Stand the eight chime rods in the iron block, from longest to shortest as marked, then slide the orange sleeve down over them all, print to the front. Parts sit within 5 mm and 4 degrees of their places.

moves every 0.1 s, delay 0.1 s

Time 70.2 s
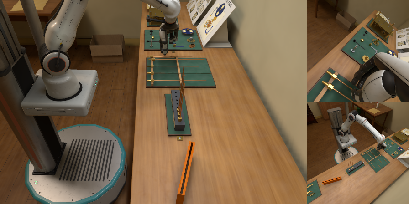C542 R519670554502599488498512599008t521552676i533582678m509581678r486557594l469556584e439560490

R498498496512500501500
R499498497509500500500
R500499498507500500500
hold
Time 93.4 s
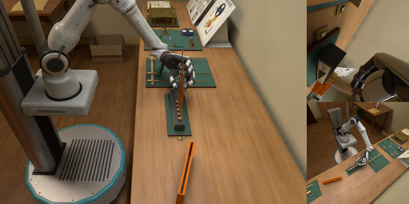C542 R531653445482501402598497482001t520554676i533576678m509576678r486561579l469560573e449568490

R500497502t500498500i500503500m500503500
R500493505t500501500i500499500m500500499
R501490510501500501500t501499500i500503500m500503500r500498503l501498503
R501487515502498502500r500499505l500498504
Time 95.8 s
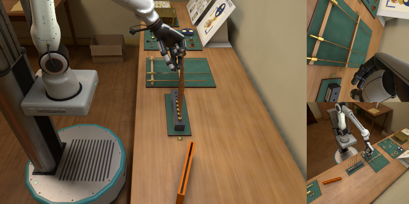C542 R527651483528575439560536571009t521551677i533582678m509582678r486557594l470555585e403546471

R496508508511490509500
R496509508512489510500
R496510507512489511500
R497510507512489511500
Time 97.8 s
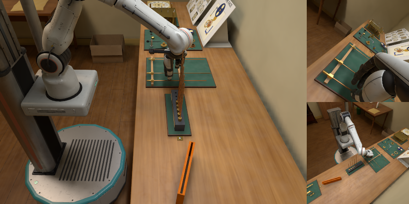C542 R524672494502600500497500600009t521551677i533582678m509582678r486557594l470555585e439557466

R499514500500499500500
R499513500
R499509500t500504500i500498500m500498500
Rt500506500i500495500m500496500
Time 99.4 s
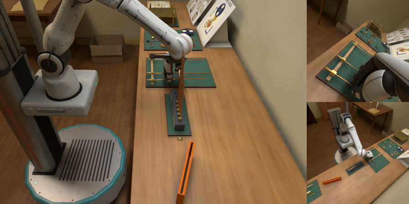C542 R524675494502600500497500600000t521558676i533577678m509578678r486558584l470558576e440558466

R499479496496505496500r499501496l500501497
R499477493493507494500
R500477491491509492500
R500479490489510491500r500502499l500501499
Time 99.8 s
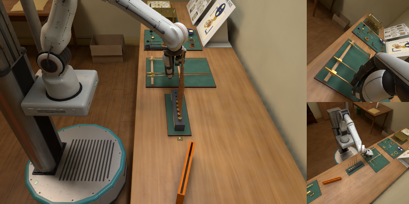C542 R524666491510599490508509599000t521558676i533577678m509578678r486558581l469559573e429552467

R501480488489511491500
R502480488489511491500
R503481487489511490500r499502499
R503482487488511490500
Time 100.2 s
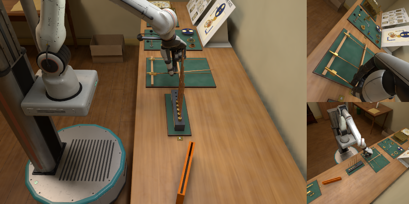C542 R526657483521593469529524592000t521558676i533578678m509578678r486561579l469560572e415548469

R503483487488511490500
R505484486488511490500
R505486486489511490500
R505487486489511490500
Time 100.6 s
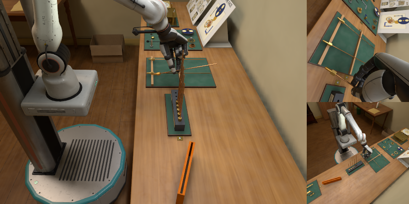C542 R528651477525584452546533582000t521558676i533578678m509578678r485561579l469560572e406546470

R505487487488511490500
R506488487488511490500
R506490487488510491500t501513496m500493497
R505491487488510491500
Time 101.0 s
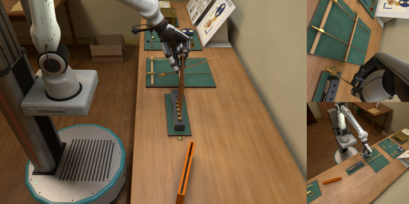C542 R531645470527571435564537567000t521557676i533578678m509578677r485561579l469560572e403546470

R505493487488511491500
R505493487488511490500
R505494487488511490500
R505495487487511490500
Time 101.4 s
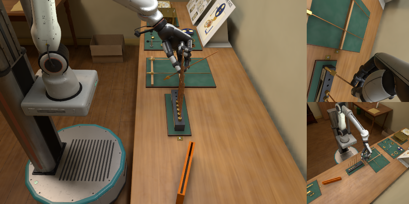C542 R533642464523556421579536549000t521557677i533577678m509578677r485561579l469560572e405546472

R504497487487511491500
R504497488487511490500
R503498489487511490500
R502500489487511490500
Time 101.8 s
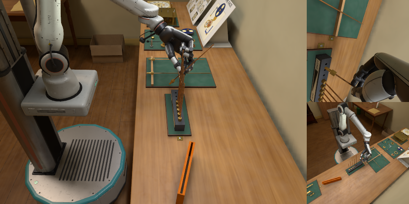C542 R535640458515539409591531529000t521557677i533577678m509578677r485561579l469560572e413547475

R501502490487512491500
R500503490487512491500
R499504492487512490500
R498504492487512490500
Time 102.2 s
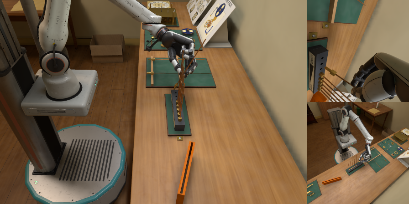C542 R535640454503522403598520507000t521557677i533577678m509578677r485561579l469560572e425552481

R497506493487511491500
R495507493487511491500
R494507495488511492500
R494507496490510493500
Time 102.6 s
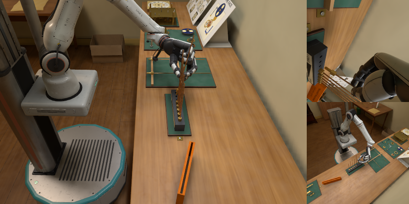C542 R533642452489507401599506489000t521557677i533577678m509578677r485561579l469560572e438559488

R495505497492507495500
R496504497494505497500
hold
hold
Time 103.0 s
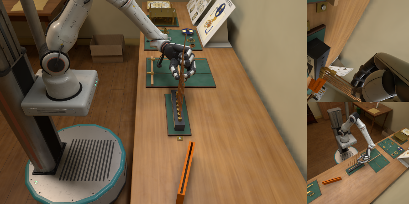C542 R531643451482500402598500482000t521557677i533577678m509578677r485561579l469560572e444564491

hold
hold
hold
R498502500500500499500
R497504500500500498500
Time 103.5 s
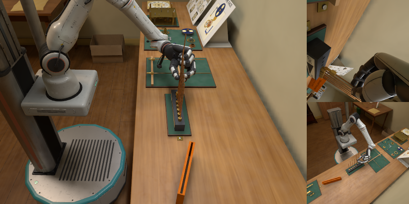C542 R531644451481500402598500481000t521557677i533577678m509578677r485561579l469560572e445564491

R497503499
R498500499
hold
hold
hold
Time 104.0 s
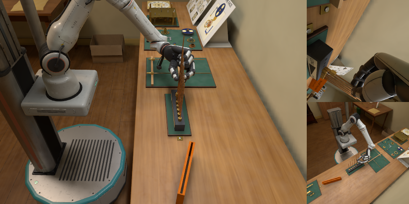C542 R530645451481500402598499481000t521557677i533577678m509578677r485561579l469560572e445565491

R499500499
R499501499
R499501499
R499501499
R499501499
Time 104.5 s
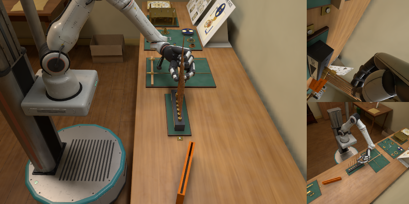C542 R530646451481500402598499481000t521557677i533577678m509578677r485561579l469560572e446565492

R499502499
R499502499
R499503500
R499504500
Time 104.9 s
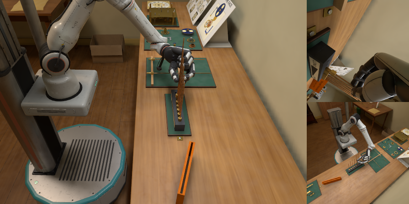C542 R530647451481500402598499481000t521557677i533577678m509578677r485561579l469560572e446566492

R499504499
R499504499
R499504499
R499504499
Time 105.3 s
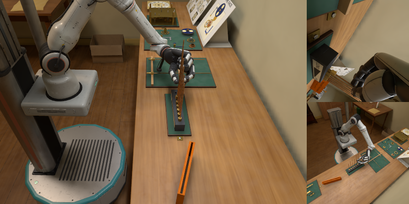C542 R531649451481500402598499481000t521557677i533577678m509578677r485561579l469560572e448567493

R499504499
R498504499i499494497m499493496
hold
R499500499
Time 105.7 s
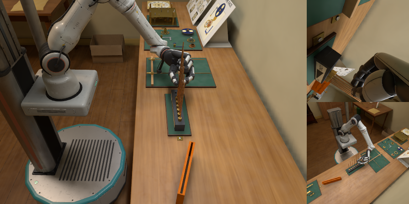C542 R530651451481500402598499481000t521557677i533577677m509577677r485561579l469560572e449568493

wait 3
R499500499t501507498i500497500m500497499
Rt500501500i500500501m500499500
Rt500499500i500501500m500501500
R499499500t500499500i500502499m500502500
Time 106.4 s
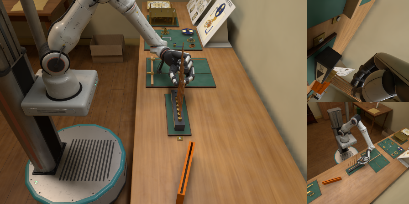C542 R531651451481500402598499481001t521556677i534578678m509578677r485561579l469560572e449568493

R499497502t500498499i500502499m500502499
R500494506t500501500i500499500m500499500
R501490511501499500500t500498500i500502500m500502500
R501488515502498501500t500497500i500501500m500501500r500498506l501498505
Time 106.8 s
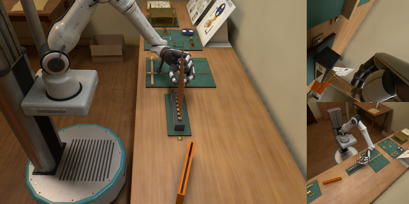C542 R531650453482500402598499482003t521555677i534579678m509579677r485561579l469560572e448567494

R501487518505496503500m500502501r500498505l500498504
R500488520507494505500i500501501r500497509l501497508
R499490520509491507500r500500505l500500505
R498492519511489509500r500501505l500501504
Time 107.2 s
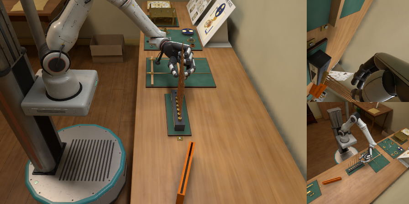C542 R532646462489506401599506489008t521551677i534581678m509581678r485558588l469556579e439561493

R497493520512489509500r500500503l501500502
R496495522512489509500l501500502
R496496526512489509500r500499502l501499502
R496496527512489509500r500499502
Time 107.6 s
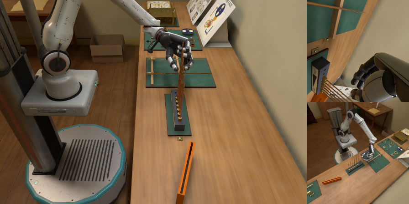C542 R532644473506523403597521511008t521552677i534581678m509581678r486558592l469557583e427554489

R496497528513489510500
R496498528513489510500l501499501
R496499530513489509500r500500501
R496500531513489509500
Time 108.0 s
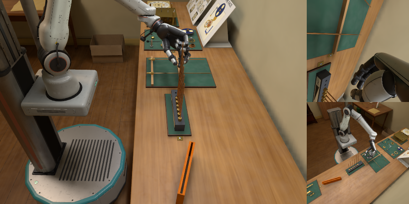C542 R531645485516539409591531529008t521552677i534581678m509581678r486557593l470556584e418550484

R496501532513489509500
R496502531512489509500
R496503531512489510500
R496504531513489510500
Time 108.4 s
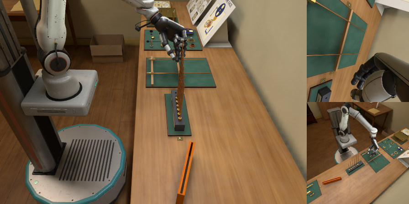C542 R530647502525557422577537552008t521551677i534581678m509581678r486557594l470555584e414548482

R496504531513489510500
R496505531513489510500
R497507529513489510500
R498508528513489510500
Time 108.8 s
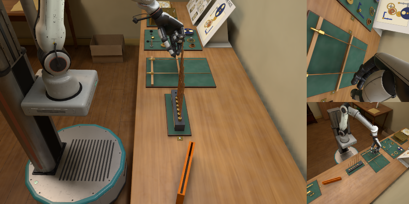C542 R528650517527573438561537570008t521551677i534581678m509581678r486557594l470555584e414548481

R497508527513490510500
R497509526513489510500
R498510524513489510500
R499512522513489510500
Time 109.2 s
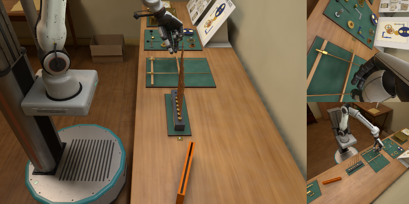C542 R527655530525586455543531585008t521551677i534581678m509581678r486557594l470555584e418549482

R498512520513489510500
R498513518512489510500
R499514515512489510500
R500515513513489511500
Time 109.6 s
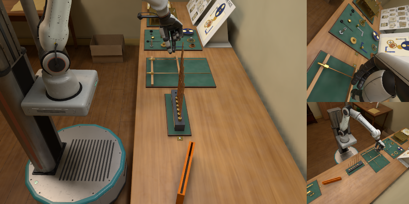C542 R526661540518595474524521595008t521551677i534581678m509581678r486557594l470555584e426552483

R500516509513489511500
R499516507512489510500
R500514504511490509500
R500512502510492508500
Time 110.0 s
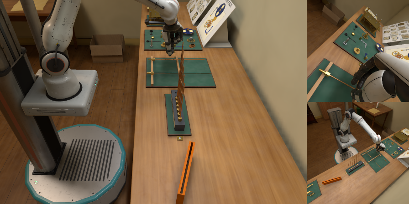C542 R526667545509599490507509599008t521551677i534581678m509581678r486557594l470555584e437557484

R500509501508495506500
R499505500505497504500
R499502499
hold
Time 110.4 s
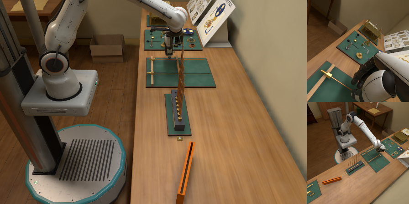C542 R526670546502600500499500600008t521551677i534581678m509581678r486557594l470555584e442561484

R499500498500500501500
hold
R499499499
hold
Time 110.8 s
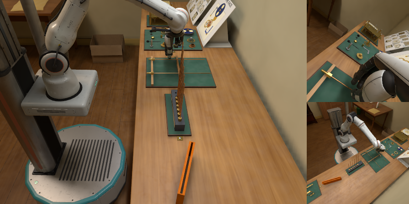C542 R526670546501600500499500600008t521551677i534581678m509581678r486557594l470555584e443561484

R498502500500499499500
R498506500500498499500
R497511500500498500500
R498513500500498500500
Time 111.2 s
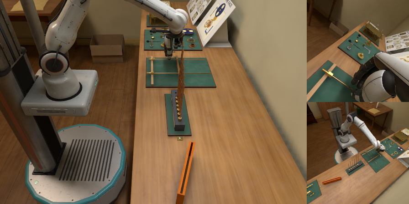C542 R526673546502600500497500600008t521551677i534581678m509581678r486557594l470555584e444562485

R498512500
R498508500t500503500i500496500m500497500
R499503499t500505500i500494500m500495500
R501500499i500494500m500494500
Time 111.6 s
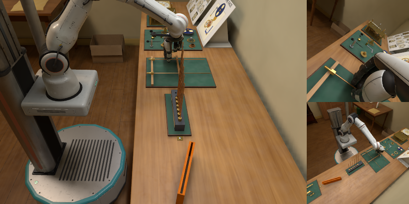C542 R525678546502600500496500600003t521554677i534578679m509579678r486557594l470555584e445563485

Rt501500500m500498500
Rt501505498i499497498m500498498r500500499l500500499
Rt501512496i498495497m499496497r500500496l500500496
Rt501516495i498494497m499495497l501500496
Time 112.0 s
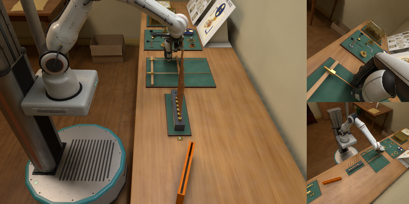C542 R526678546502600500496500600000t521555676i534576678m509577677r486557591l470556582e445563485

Rr500500496l501501496
Ri499493498m500494497r500500496l501501496
R499498499r500501496
R499495499r500501496l500501497
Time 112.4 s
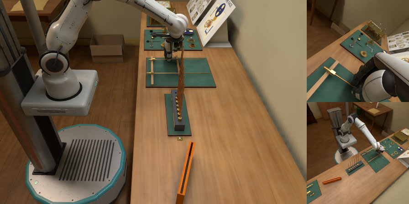C542 R526678546502600500496500600000t521556676i534576678m509577677r486557587l470557578e445563485

R499492499r500501496l500501497
R499486498499501498500
R499481496498502497500i498493497r500501496l500501497
R498476493496504495500
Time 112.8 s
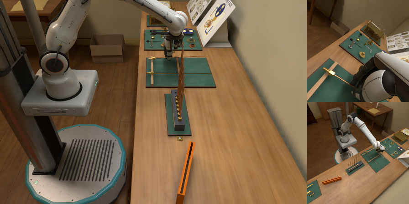C542 R526672546504600498498502600000t521556676i534576678m509577677r486558582l469558574e442561484

R499474490494506492500
R498473486492508489500r499502498l500501499
R499474482491510488500
R500475477490510487500
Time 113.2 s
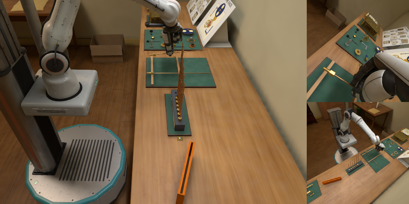C542 R526662539517598487511512599000t521556676i534576678m509577677r486560580l469559572e428553481

R501477474490510487500
R501479472490510487500
R501480469489510487500
R502481466489510487500
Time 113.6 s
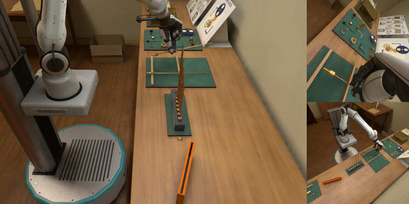C542 R528653526531590469529522593000t521556676i534576678m509577677r486560579l469560572e414548477

R503482465489510487500
R503484464490509488500
R503486463489510487500
R503488462489510487500
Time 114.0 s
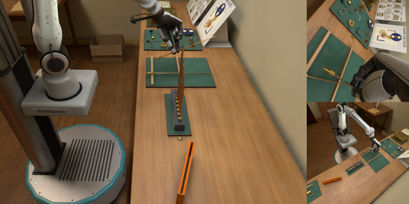C542 R530645508542576450550527582000t521556676i534576678m509577677r486560579l469560572e404546473

R503489464489509488500
R503491465489509488500
R503493465490510488500
R502494464489510488500
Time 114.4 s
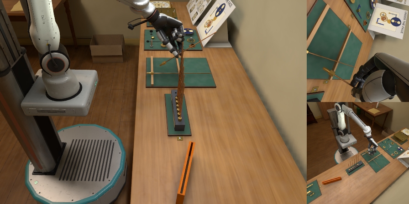C542 R532640492545560434565528570000t521556676i534576678m509577677r486560579l469560572e399545471

R502495464489510488500
R502497465489510487500
R502498466488510486500
R501500468488510486500
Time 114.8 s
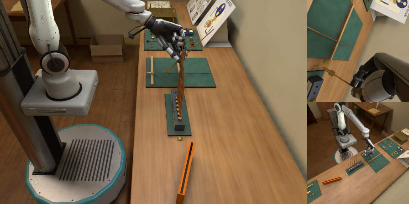C542 R533639478544544422578524558000t521556676i534576678m509577677r486560579l469560572e400545471

R501501470489510487500
R500503472489511487500
R499505475488511487500
R498507479488510487500
